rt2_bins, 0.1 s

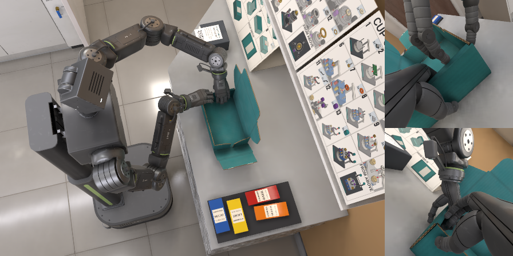R 462 93 74, 40 10 -91, 89 19 41, 33, tips 13 17 104, 17 64 105, 4 61 105, -11 62 102, -23 63 91. L 529 108 18, 0 0 -100, 7 100 0, 11, tips 12 -30 104, 17 -53 105, 3 -54 105, -10 -53 101, -23 -54 92. Base. Camera 261 -554 1534, 8 34 -94, 97 -25 -1

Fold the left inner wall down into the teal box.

0 128 128 128 128 128 128 197 128 128 128 128 128 128 128 128 128 128 128 128 128 128 128 128 128 128 128 128 128 225 128 128 128 128 128 128 128 128 128 128 128 128 128 128 128 128 128 128
